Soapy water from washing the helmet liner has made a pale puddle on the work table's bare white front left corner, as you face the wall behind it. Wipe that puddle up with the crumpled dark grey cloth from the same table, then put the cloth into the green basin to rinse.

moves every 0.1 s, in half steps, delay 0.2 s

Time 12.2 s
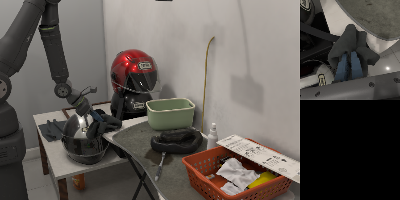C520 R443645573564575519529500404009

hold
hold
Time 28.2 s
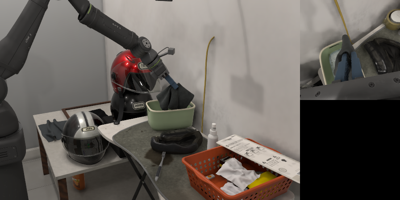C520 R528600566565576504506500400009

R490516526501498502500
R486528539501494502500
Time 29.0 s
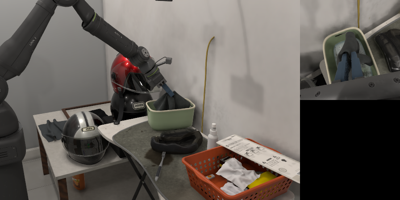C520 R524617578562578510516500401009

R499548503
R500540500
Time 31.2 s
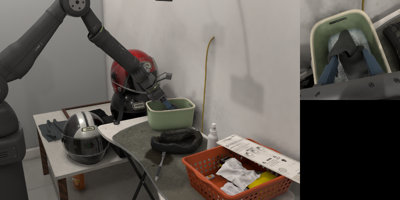C520 R524630578561579512519500402060

hold
hold
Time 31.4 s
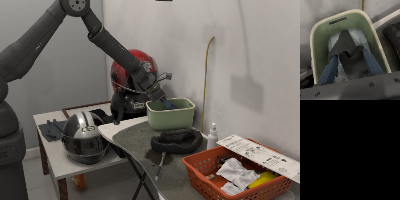C520 R524630578561579512519500402060

hold
hold
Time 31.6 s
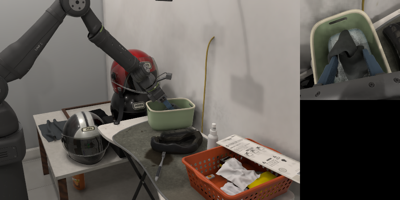C520 R524630578561579512519500402060

hold
hold
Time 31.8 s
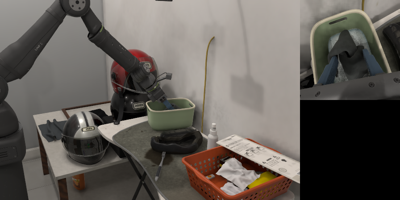C520 R524630578561579512519500402060

hold
hold
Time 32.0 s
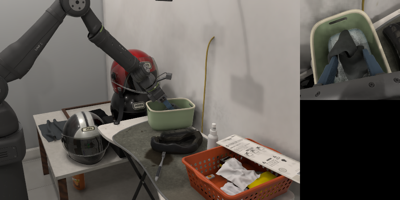C520 R524630578561579512519500402060

hold
hold
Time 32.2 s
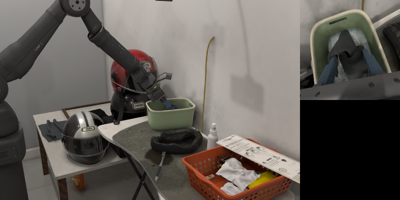C520 R524630578561579512519500402060

hold
hold
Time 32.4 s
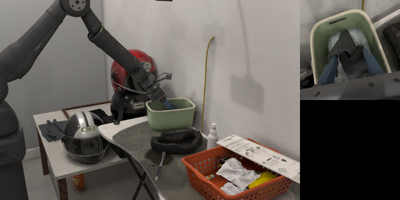C520 R524630578561579512519500402060

hold
hold
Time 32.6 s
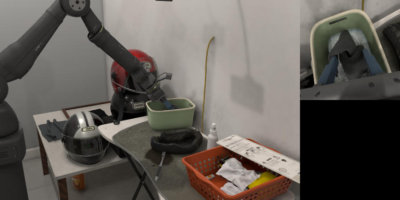C520 R524630578561579512519500402060

hold
hold
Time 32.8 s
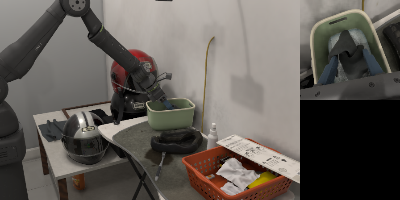C520 R524630578561579512519500402060

hold
hold
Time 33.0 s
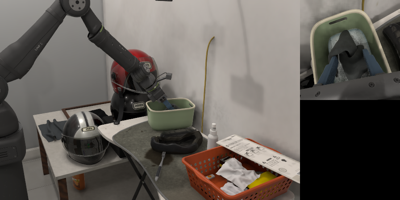C520 R524630578561579512519500402060

hold
hold
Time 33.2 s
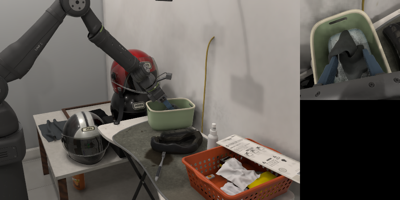C520 R524630578561579512519500402060

hold
hold
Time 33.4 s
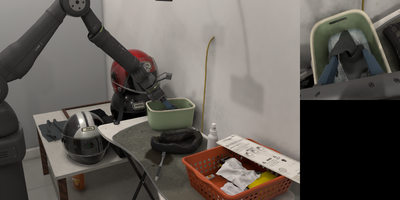C520 R524630578561579512519500402060

hold
hold
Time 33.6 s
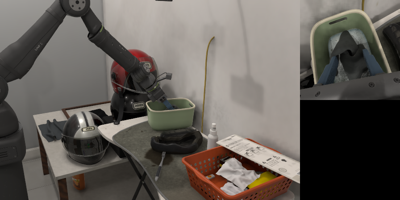C520 R524630578561579512519500402060

hold
hold
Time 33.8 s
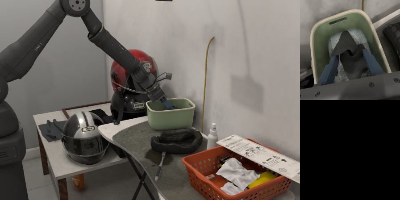C520 R524630578561579512519500402060

hold
hold
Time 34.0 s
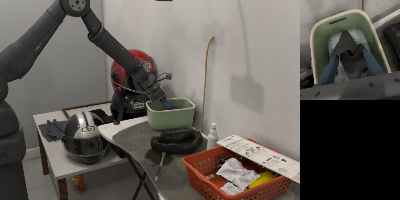C520 R524630578561579512519500402060

hold
R497494499
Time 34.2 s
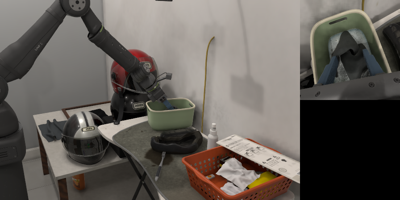C520 R524630578561579512519500402060

R494480496
R486462493501500497500
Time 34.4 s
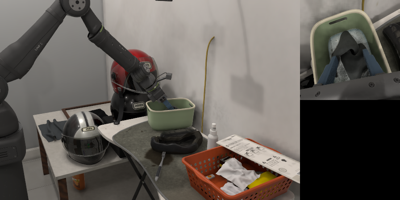C520 R524630578561579512519500402060

R481446491500500496500
R473438488499500494507
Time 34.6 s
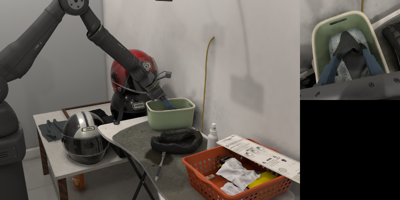C520 R523626578561578512519501402060

R467434484499500494500
R455436478501500493526
